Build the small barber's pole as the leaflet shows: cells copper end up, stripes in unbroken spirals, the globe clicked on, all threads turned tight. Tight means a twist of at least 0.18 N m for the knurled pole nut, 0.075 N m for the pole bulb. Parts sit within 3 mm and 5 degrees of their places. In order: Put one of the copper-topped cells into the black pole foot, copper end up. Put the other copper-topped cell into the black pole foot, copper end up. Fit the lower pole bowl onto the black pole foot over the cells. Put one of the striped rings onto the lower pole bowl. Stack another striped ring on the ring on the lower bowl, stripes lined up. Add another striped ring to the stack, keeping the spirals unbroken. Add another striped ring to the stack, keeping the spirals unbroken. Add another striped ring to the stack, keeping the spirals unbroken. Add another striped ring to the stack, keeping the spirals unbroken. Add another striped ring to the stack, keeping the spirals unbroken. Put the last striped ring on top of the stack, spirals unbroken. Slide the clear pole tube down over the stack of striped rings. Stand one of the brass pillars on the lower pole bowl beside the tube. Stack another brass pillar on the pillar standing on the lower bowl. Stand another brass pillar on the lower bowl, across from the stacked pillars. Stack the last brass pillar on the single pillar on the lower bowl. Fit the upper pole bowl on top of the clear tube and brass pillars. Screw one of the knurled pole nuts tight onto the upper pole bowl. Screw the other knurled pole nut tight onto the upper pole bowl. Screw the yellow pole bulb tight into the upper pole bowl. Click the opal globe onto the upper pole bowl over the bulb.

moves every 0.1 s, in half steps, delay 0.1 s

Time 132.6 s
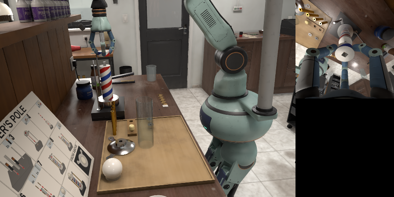C523 R448553507501600500479501598044t500470646i526516646m474515646e536487506

hold
R500500500500502502500
hold
R500500500500500500500
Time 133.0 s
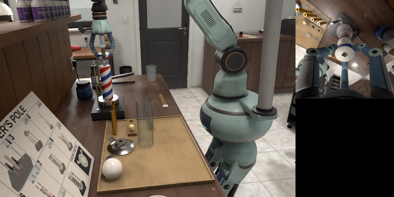C523 R448555507500600500480500598044t500470646i526516646m474515646e536487506

R502502498
R500508498
R500516500t500512496i486491495m516490493
R500518500
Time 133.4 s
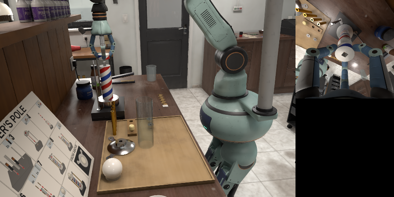C523 R448556507500600500480500598044t500470646i526516646m474515646e536487506

R498514500498498500500
R500512500
R500512500500500500500
R500512500
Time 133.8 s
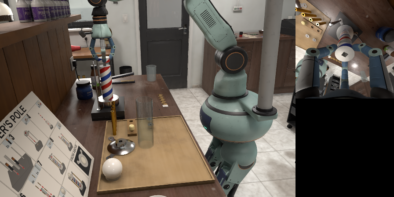C523 R448559507501600499479501598044t500470646i526515646m474515646e535487506

R500512500
R500516500
R500520500
R500514500
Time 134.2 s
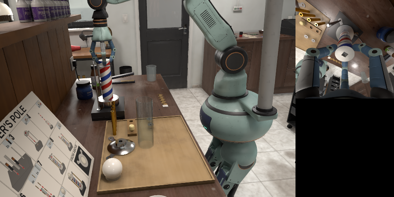C523 R448563507501600499479501598044t500470646i526515646m474515646e535487506

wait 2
Rt500506498i492496497m508495497
Rt500500499i499500500m501500500
Rt500498500i502501500m498501500
Rt500496500i503502500m497502500
Rt500490500i509505500m491505500
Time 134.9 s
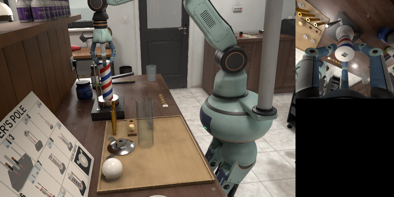C523 R448564507500600499479501598048t500468646i528516646m472516646e535487506

Rt500488500i511506500m490506500
Rt500492500i508504500m492504500
Rm496502500
hold
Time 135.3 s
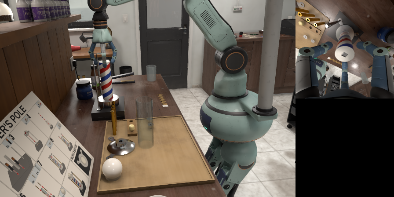C523 R448564507500600499479501598070t500457646i537521646m462522646e535487506

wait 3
R500484498
R502460496
R515452479500498502500
R533462448
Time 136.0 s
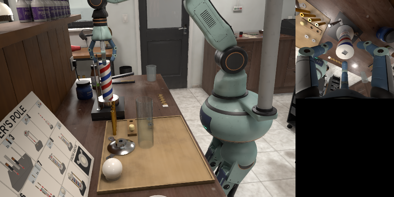C523 R449560506500600499479501598071t500457646i538521646m462522646e535487506

R546480424500498504500
R552498413502496504500
R553506411500496504500
R553508411500496504500
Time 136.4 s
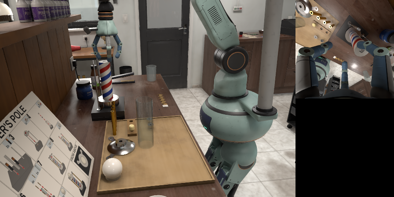C523 R458555492497600501477499597071t500457646i538521646m462522646e545481501

R554508413500496504500
R553510411500496504500
R553510409500494504500
R553510411500496504500
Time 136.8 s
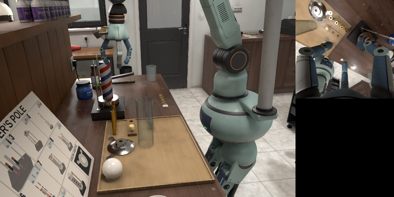C523 R469557472494600501474497597071t500457646i538521646m462522646e555476497

R553508411500496504500
R554508413500496504500
R553510411498496504500
R553510411498496504500
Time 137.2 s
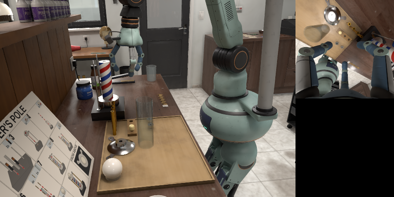C523 R481559452490599503471495596071t500457646i538521646m462522646e561474493

R552518415500496502500
R544536426500496502500
R529548448
R513552475
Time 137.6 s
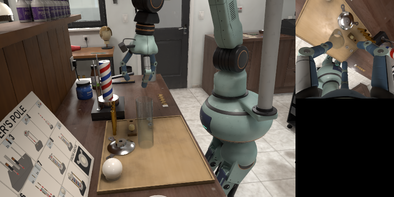C523 R492564434487599503468493595071t500457646i538521646m462522646e563475487

R504540496
R500520502
hold
R500500500500498502500
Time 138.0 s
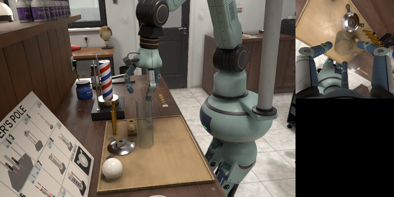C523 R494572431487599502468494595071t500457646i538521646m462522646e561476485

hold
R500500500500500500500
R500510500
R500532500
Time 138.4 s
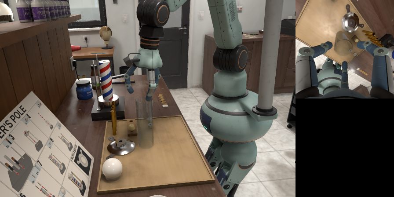C523 R494572431486599502468493594071t500457646i538521646m462522646e561476485

R500554498
R500572498
R500572500
R500560500
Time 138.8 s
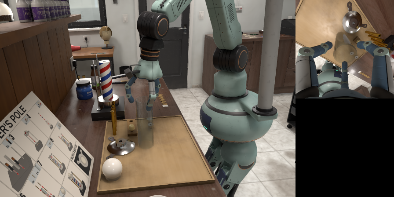C523 R494583431486599502468493594071t500457646i538521646m462522646e558478482

R500540500
hold
R500502500500502500500
hold
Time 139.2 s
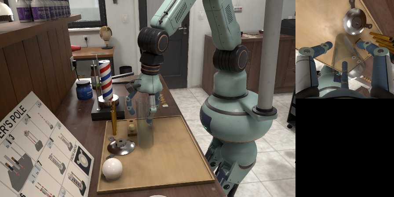C523 R494592431486599502468493594071t500457646i538521646m462522646e555480479

hold
Rt500504500i496498500m504498500
hold
Rt500504500i496498500m504498500
Rt500504500i496498500m504498500
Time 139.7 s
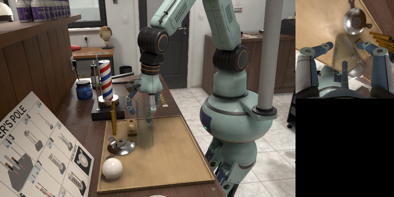C523 R494592431486599503468493595066t500459646i535520646m464521646e555480479

Rt500504500i496498500m504497500
Rt500504500i496498500m504497500
Rt500504500i496498500m504498500
Rt500499500i499500500m501500500
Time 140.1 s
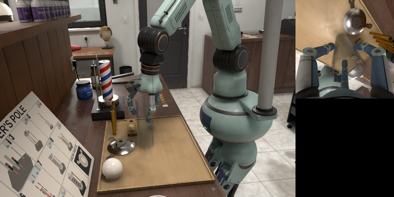C523 R494592431486599503468493595056t500464646i532518646m469518647e555480479

Rt500505499i492496498m508496498
Rt500511497i485491495m515491495
Rt500516495i480488492m520488492
Ri481489493
R500490500m519490493
R500474500t500514496
R498450504
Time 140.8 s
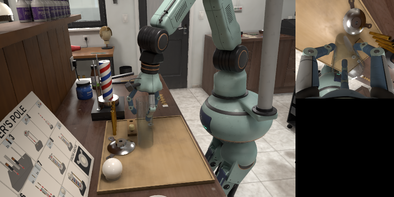C523 R494590431486599503468493595053t500465646i530517646m470517646e555480479

R497424510500498500500
R489412523500496500500
R478410539500496500500
R467418554500496500500
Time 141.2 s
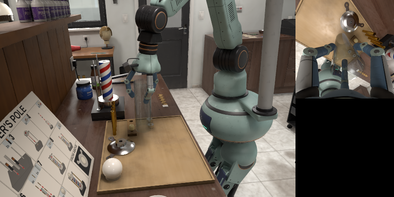C523 R492574434486599502467493594053t500465646i530517646m470517646e560476485

R459430566500496500500
R456440574502496500500
R454444576502494500500
R454446578
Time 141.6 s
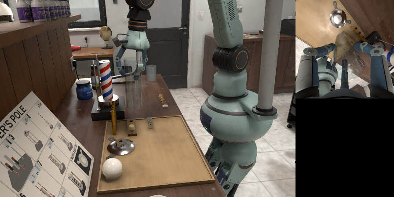C523 R483559449486599501463494593053t500465646i530517646m470517646e563474492

R454444580500496500500
R456446576502494500500
R454444578502494500500
R454446576502496502500
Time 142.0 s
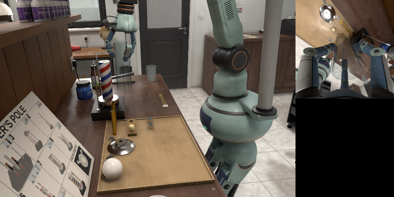C523 R473546466487599500459494591053t500465646i530517646m470517646e563473497

R452446579502496502500
R454444578502494500500
R454444576
R454446576500496502500
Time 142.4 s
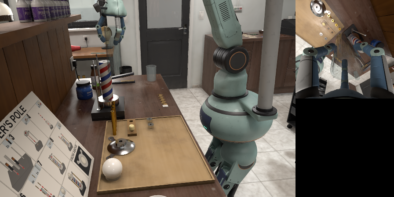C523 R463534484487599500456494590053t500465646i530517646m470517646e558475500

R454446578500496502500
R454450578502496500500
R456464574502496500500
R465488556
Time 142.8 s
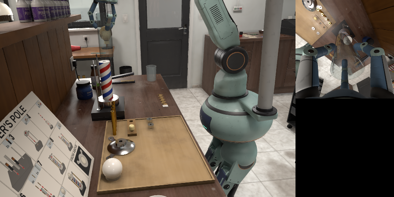C523 R452523501486599500453494588053t500465646i530517646m470517646e548479504

R481518529
R495528510
hold
hold
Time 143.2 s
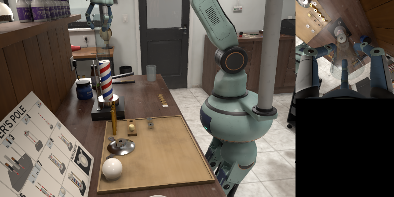C523 R449526507486599500453494588053t500465646i530517646m470517646e543482506

R500500500500498500500
hold
hold
R500508498
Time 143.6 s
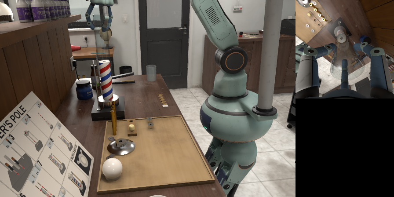C523 R449526507486599500452494587053t500465646i530517646m470517646e543482506

R498516500500500498500
R498518500
R498514500500500498500
R500508500
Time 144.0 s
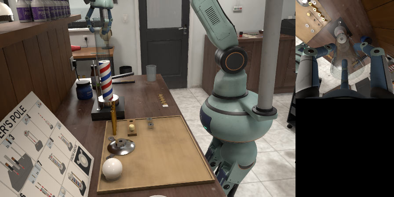C523 R448529507487599500452494587053t500465646i530517646m470517646e542482506

R500506500
R500506500
R500508500
R500508500
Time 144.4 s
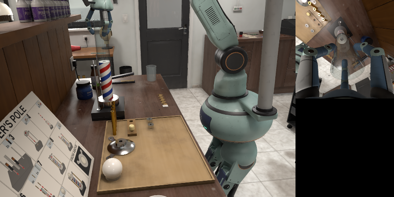C523 R448531507488599500452494587053t500465646i530517646m470517646e542482506

R500508500
hold
hold
hold
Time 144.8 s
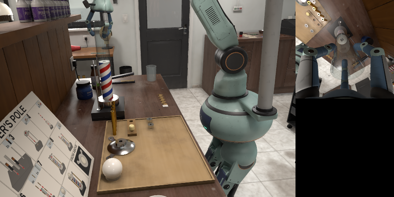C523 R448532507488599500452494587053t500465646i530517646m470517646e543482506

R500522500
R500546500
R500562500
R500568500
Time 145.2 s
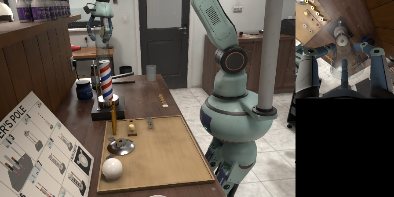C523 R448539507488599500452494587053t500465646i530517646m470517646e543482506

R500574500
R500574500
R500574502
R500576502
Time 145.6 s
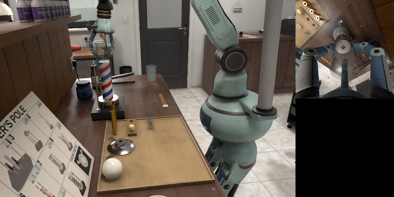C523 R448556507488599500452494587053t500465646i530517646m471517646e543482506

R500574500i481491493m518489493
R500570500
R500556500
R500540500
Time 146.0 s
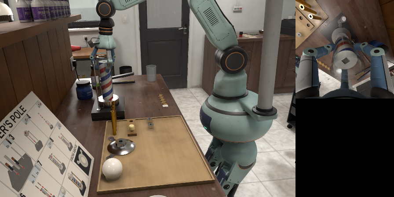C523 R448572507488599500452495587053t500465646i530517646m470516646e540484506

R500520500
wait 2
R500500500t500511497i486492496m514492496
Rt500504499i495497499m505497499
Rt500499500i501501500m499500500
Rt500497500i503502500m498501500
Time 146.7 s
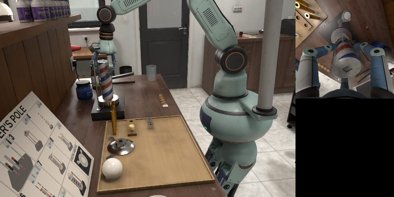C523 R449575507488599500452494587054t500465646i530518646m469517646e539484506

Rt500495500i504502500m496502500
Rt500492500i507504500m493505500
Rt500494500i505503500m494504500
Rm497503500
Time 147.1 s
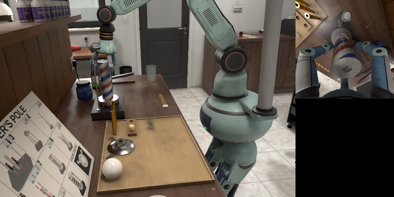C523 R448575507488599500452494587067t500458646i536521646m464520647e539484506

hold
hold
R500496500
R500482500
R500462500
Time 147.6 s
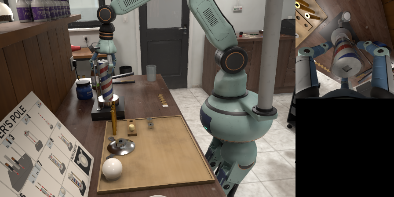C523 R449575507488599500452494587071t500456646i538522646m462522646e539484506

R500444500
R500436500
R500442500
R500454500
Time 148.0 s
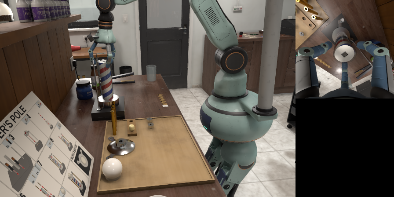C523 R448562507487599500452494587071t500456646i538522646m462522646e542483506

R500476500
R500494500
hold
hold
R502474496502496502500t500511500i490494500m510494500
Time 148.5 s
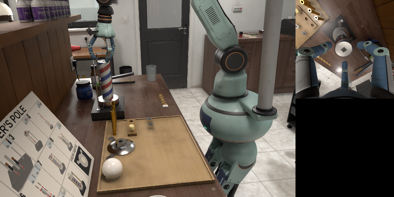C523 R448558507488599500452494587071t500456646i538522646m462522646e543482506

R505450488506492504500
R518456457508486506500t500511500i490494500m510494500
R528480426510480507500t500511500i490494500m510494500
R532512414514476509500t500511500i490494500m510494500
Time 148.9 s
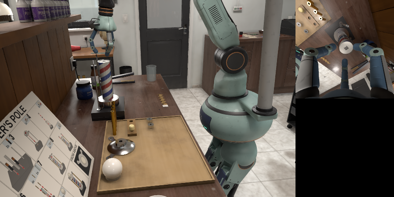C523 R451550501484599503445489583047t500468646i527516646m473516647e547480504

R532542414514476509500t500501500i498499499m503498499
R530562420514476507500t500506498i491495497m509495496
R526572429516474507500t500502500i498499500m503498499
R521586441516474507500t500508498i491495497m509495497
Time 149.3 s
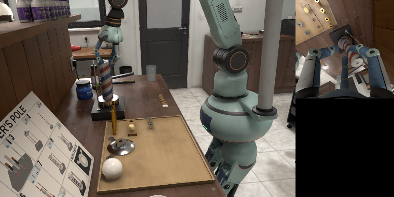C523 R457560483476597511432475569028t500476645i519511645m482510645e554477498

R516594455514476507500t500511496i487493494m513493494
R510600469514480505500t500499501i500500501m499501501
R507598482512482505500t500502500i497498500m502499500
R504580492508488504500t500494503i508505504m491505505
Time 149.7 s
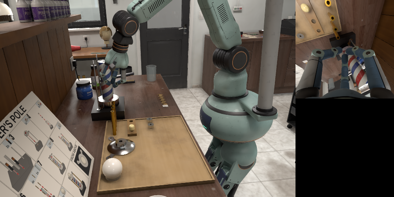C523 R461581474469593518423465553014t500482644i512507643m488507643e551479493

R502558498504494502500t500497502i506503503
R500532500
hold
hold
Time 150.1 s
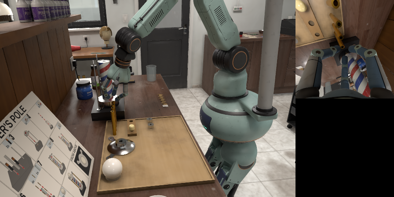C523 R461592474467593519421462548026t500479647i518510647m482511646e546482490

R500500500
R500506500
R500528500
R500552500
R500562498
